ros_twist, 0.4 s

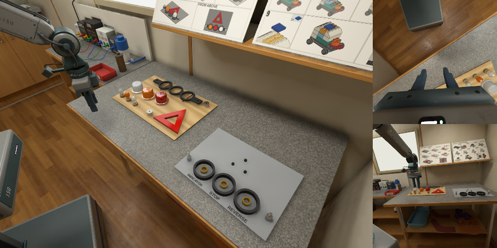R 503 58 939, -1 -1 -100, 13 99 -1, 42. Base. Camera 565 -609 1355, 30 67 -68, 89 -45 -5

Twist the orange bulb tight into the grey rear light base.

twist: {linear: {x: 0.142, y: 0.176, z: -0.057}, angular: {x: 0.01, y: 0.01, z: -0.08}}
gripper: {position: 0.042}
cmd_vel: {linear: {x: 0.000, y: 0.000}, angular: {z: 0.000}}
